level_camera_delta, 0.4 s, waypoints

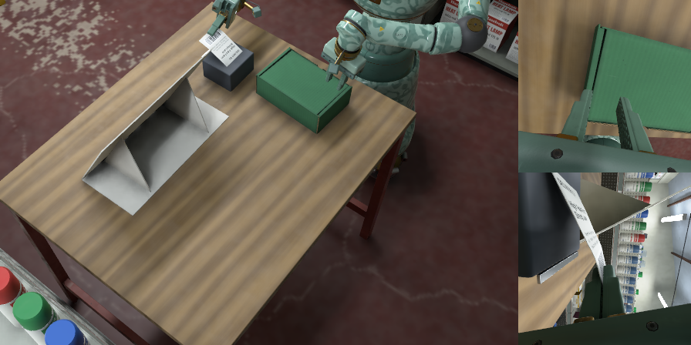R -136 1337 1383, -48 12 -87, 18 -96 -23, 0. L 219 1308 1165, -13 99 3, -74 -12 66, 30. Base. Camera 1459, 0 84 55, 100 -1 0

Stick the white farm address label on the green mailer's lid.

R508465493505500507499 L500500500 B500500500
